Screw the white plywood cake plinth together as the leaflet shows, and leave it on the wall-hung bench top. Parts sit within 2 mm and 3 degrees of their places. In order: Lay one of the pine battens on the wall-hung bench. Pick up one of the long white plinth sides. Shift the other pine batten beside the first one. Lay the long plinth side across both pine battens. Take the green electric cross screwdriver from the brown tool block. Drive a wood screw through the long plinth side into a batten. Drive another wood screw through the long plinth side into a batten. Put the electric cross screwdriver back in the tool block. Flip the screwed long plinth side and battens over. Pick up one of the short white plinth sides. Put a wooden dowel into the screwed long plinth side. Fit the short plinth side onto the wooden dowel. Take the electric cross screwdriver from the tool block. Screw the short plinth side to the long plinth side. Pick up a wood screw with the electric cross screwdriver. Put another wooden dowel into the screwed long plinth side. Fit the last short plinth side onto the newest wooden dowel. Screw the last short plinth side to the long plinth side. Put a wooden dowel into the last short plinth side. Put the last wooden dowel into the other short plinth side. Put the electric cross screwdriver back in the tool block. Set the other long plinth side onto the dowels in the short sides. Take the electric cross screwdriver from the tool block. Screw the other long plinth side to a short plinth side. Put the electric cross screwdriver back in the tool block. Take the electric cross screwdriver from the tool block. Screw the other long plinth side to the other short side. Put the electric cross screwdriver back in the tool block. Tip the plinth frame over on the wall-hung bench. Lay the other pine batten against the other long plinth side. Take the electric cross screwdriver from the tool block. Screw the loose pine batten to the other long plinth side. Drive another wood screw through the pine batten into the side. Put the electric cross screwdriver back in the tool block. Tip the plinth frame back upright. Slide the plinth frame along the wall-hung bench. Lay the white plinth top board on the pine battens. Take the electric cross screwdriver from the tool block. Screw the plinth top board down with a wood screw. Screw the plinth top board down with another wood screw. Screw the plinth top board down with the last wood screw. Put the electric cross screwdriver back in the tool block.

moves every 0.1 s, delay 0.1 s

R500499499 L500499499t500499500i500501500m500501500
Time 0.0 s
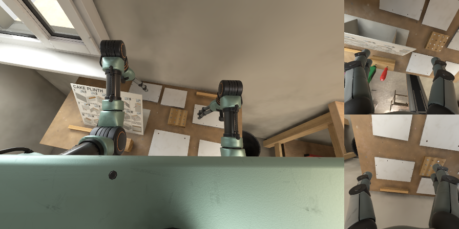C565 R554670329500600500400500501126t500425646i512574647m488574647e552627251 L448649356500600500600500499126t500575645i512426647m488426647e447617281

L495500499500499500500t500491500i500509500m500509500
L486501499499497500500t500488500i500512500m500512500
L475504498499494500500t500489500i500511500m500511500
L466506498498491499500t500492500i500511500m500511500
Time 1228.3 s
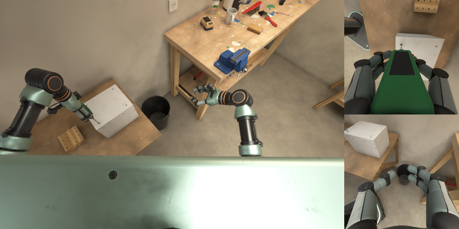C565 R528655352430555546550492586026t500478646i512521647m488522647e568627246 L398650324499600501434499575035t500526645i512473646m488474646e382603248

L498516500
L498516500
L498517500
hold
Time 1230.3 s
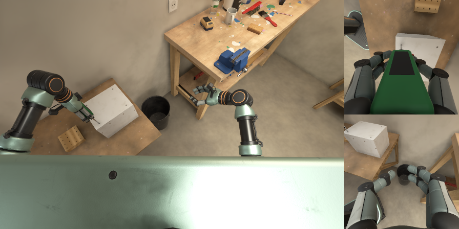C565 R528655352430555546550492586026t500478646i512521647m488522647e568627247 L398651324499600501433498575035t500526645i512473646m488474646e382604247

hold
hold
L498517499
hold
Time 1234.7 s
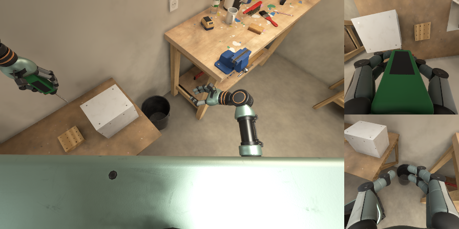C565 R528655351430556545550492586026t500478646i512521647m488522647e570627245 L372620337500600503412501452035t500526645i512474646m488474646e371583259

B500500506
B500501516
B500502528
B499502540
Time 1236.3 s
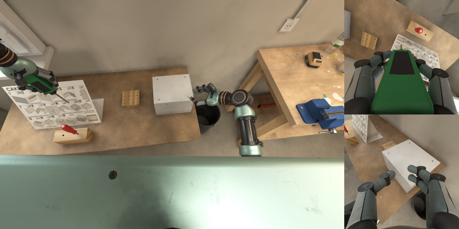C565 R529655351431556545550492586026t500478646i512521647m488522647e571627243 L372620337500600503412501452035t500526645i512474646m488474646e373583262

B499502545
B500501533
B500501523
B500501511
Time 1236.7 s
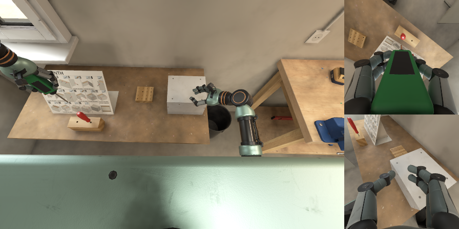C565 R529655351431556545550492586026t500478646i512521647m488522647e571627244 L373620337500600503412501452035t500526645i512474646m488474646e372583260

hold
hold
hold
hold
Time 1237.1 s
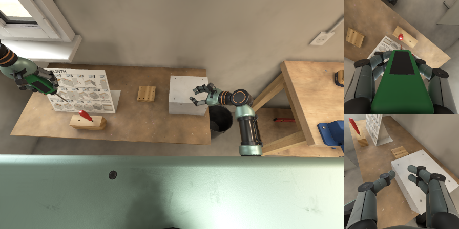C565 R528655351430556545550492586026t500478646i512521647m488522647e570627245 L372620337500600503412501452035t500526645i512474646m488474646e371583259

hold
L499502498500497500500
L498508498500494500500
L496514498500491500500
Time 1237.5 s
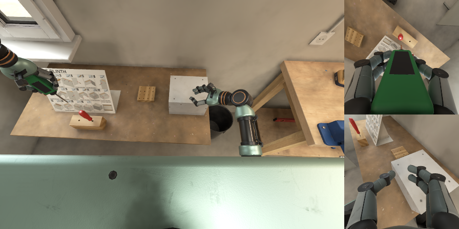C565 R528655351430556545550492586026t500478646i512521647m488522647e570627245 L372622337500600502414501448035t500526645i512474646m488474646e372584259

L494518498500488500500
L492522498500486500500
L491525499500484500500
L491527498499483500500
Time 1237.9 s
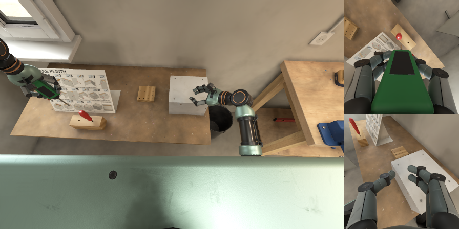C565 R528655351430556545550492586026t500478646i512521647m488522647e570627245 L368632337500600502426501432035t500526645i512474646m488474646e373587258

L491527498499483501500
L491526498500484501500
L491525498500484501500
L491526498500483500500
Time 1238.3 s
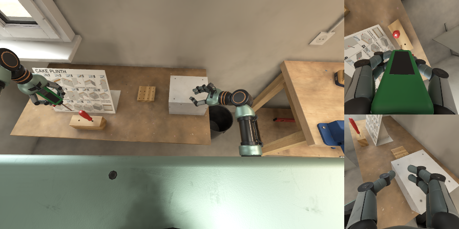C565 R528655351430556545550492586026t500478646i512521647m488522647e570627244 L364643337499600501443500418035t500526645i512474646m488474646e376591258

L491526499500483500500
L491525499500484501500
L492523499500485501500
L493521498500486500500
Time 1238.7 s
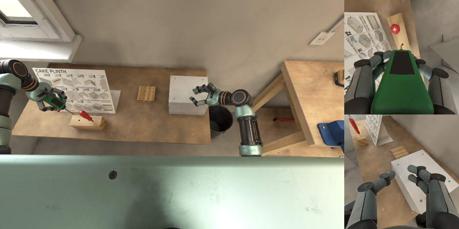C565 R528655351430556545550492586026t500478646i512521647m488522647e570627245 L360655337499600500464500407035t500526645i512474646m488474646e379596259

L494517498500488500500
L495515498500490501500
L495513498500491501500
L497509499500493500500
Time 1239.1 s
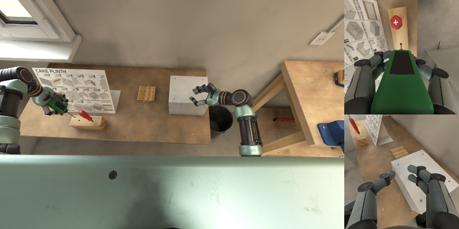C565 R528655351430556545550492586026t500478646i512521647m488522647e570627245 L356664337499600499481499402035t500526645i512474646m488474646e382598261

L498507499500495500500
L499504499500496501500
L499502499501497501500
hold
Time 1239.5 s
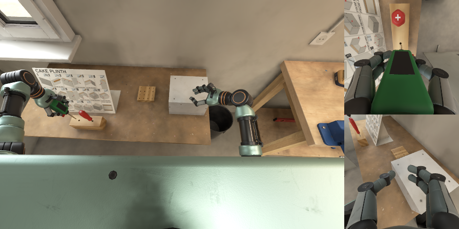C565 R528655351430556545550492586026t500478646i512521647m488522647e570627244 L355668337499600499489499401035t500526645i512474646m488474646e384600263

hold
hold
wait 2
L501499499
L501500499500499500500
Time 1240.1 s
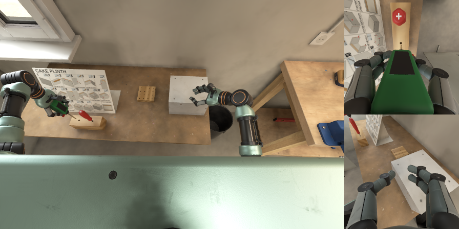C565 R528655351430556545550492586026t500478646i512521647m488522647e570627244 L355668337499600500489499401035t500526645i512474646m488474646e384600263

L502502499
L502503499500498500500
L502503499
L501503499500499500500
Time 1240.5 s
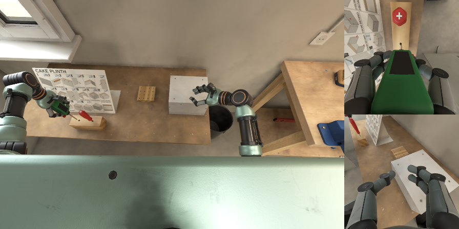C565 R528655351430556545550492586026t500478646i512521647m488522647e570627245 L355670337499600499491499400035t500526645i512474646m488474646e385600264

L501503499500499500500
L501503499
L502503499
L502503499500499500500
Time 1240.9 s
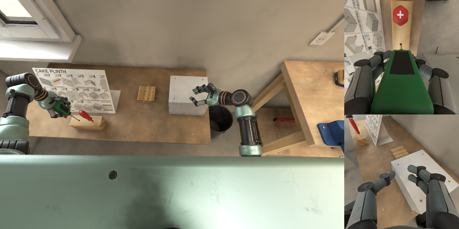C565 R528655351430556545550492586026t500478646i512521647m488522647e570627244 L355673337499600499492499400035t500526645i512474646m488474646e386601265

L501503499
L501503499
L501503499
L501503499
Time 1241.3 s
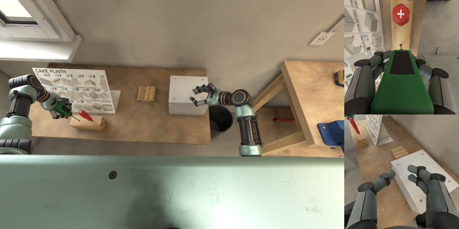C565 R528655351430556545550492586026t500478646i512521647m488522647e570627244 L355675337500600499493499400035t500526645i512474646m488474646e387602266

L501501499
hold
hold
L501501498
L501505498
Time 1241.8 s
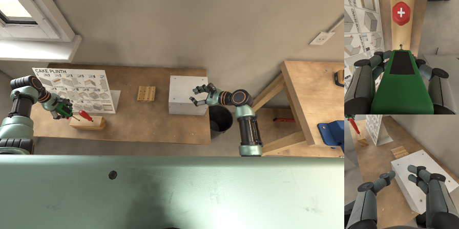C565 R528655351430556545550492586026t500478646i512521647m488522647e570627244 L355676337499600499493499400035t500526645i512474646m488474646e388602266

L501510499
L502514499
L502516499
L501515499
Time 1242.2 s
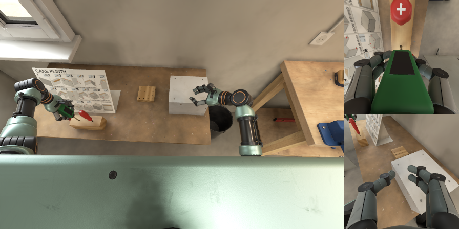C565 R528655351430556545550492586026t500478646i512521647m488522647e570627244 L355681337500600499493499400035t500526645i512473646m488474646e390603268

L501513498
L501510498
L501506499
L501503499
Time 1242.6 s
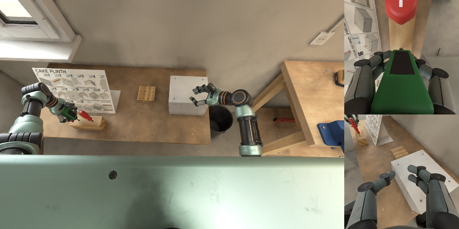C565 R528655351430556545550492586026t500478646i512521647m488522647e570627244 L355688337500600499493499400035t500526645i512473646m488474646e392603271

L501500499
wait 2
L501498498t500466484i500527490m500527490
Lt500488497i500510498m500510498
Lt500501500i500499500m500499500
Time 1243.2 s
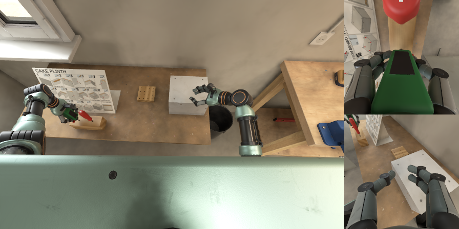C565 R528655351430556545550492586026t500478646i512521647m488522647e570627244 L355690337500600499493499400036t500526645i512473646m488474646e393603273

Lt500502500i500498500m500498500
Lt500503500i500497500m500497500
Lt500503500i500497500m500497500
Lt500510500i500490500m500490500
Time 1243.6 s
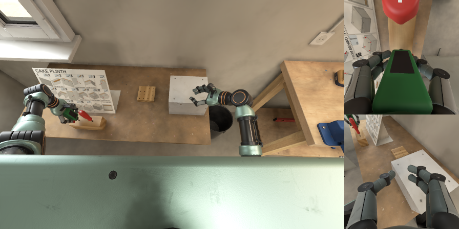C565 R528655351430556545550492586026t500478646i512521647m488522647e570627245 L355690337499600499493499400042t500530645i512470647m488470647e393603273

Lm500492500
Li500494500
hold
hold
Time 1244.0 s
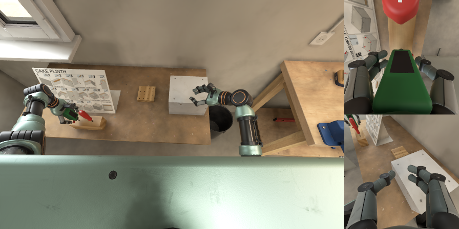C565 R528655351430556545550492586026t500478646i512521647m488522647e570627245 L355690337499600499493499400059t500539645i512462647m488463647e393603273

hold
L501490499
L501480499
L500469499
L501461498
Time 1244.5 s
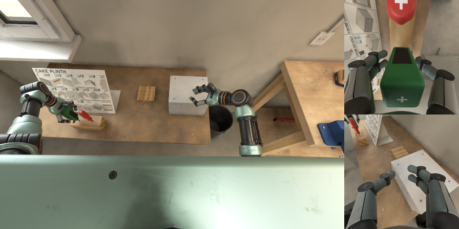C565 R528655351430556545550492586026t500478646i512521647m488522647e570627244 L355683337499600499493499400059t500539645i512462647m488463647e390603269

L501456499
L501456499
L501461499
L501469499
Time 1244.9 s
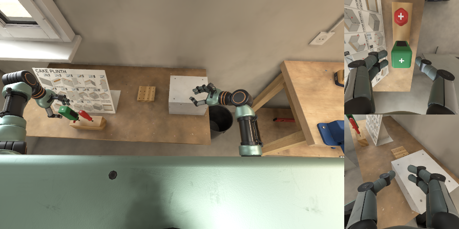C565 R528655351430556545550492586026t500478646i512521647m488522647e570627245 L355667337499600499493499400059t500539645i512462647m488463647e385600264

L501477499
L501485499
L501492498
hold
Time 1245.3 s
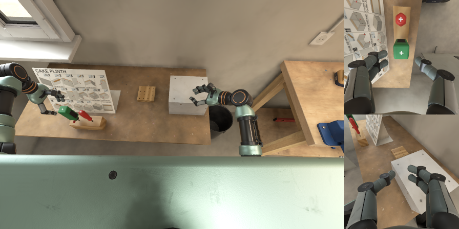C565 R528655351430556545550492586026t500478646i512521647m488522647e570627245 L355659337499600499493499400059t500539645i512462647m488463647e381597262

hold
hold
R504498494t500492500i500508500m500507500 L501495497t500505500i500495500m500494500
R507496489t500483500i500517500m500516500 L501491495
R510493483t500479500i500521500m500520500 L501486491
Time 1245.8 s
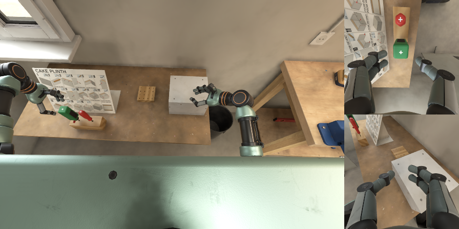C565 R530654349431556545550492586039t500471646i512527647m488527647e571627242 L355657336499600499493499400066t500542645i512459647m488459647e380595260

R513492479 L500482488m500498500
R515491474 L500479485
R516490472 L501478485
R517489471 L501478486
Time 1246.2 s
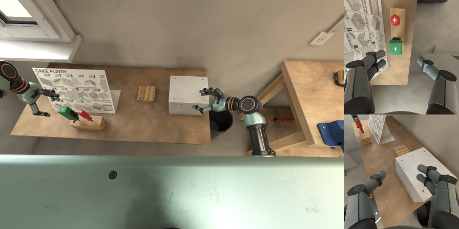C565 R534651340431556545550492586068t500456646i512542647m488542647e578626236 L354650332499600499493499400069t500543645i512457647m488457647e375591256

R517490472 L500480487
R516491474 L500483489
R514491476 L501486491
R511492480 L501490494
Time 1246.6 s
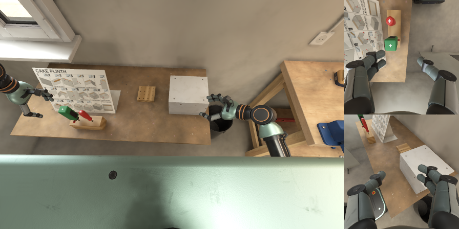C565 R541647329431556545550492586069t500456646i512543647m488542647e593619225 L354643327499600499493499400069t500543645i512457647m488457647e368581250

R509494484 L501493496
R507496488
R505497492
R503498495 L500499498
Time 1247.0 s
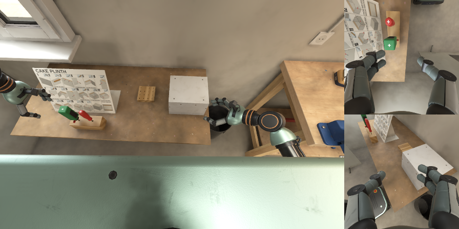C565 R544645324431556545550492586069t500456646i512543647m488542647e604612220 L354641326499600499493499400069t500543645i512457647m488457647e366576248

hold
hold
hold
L501499499
hold
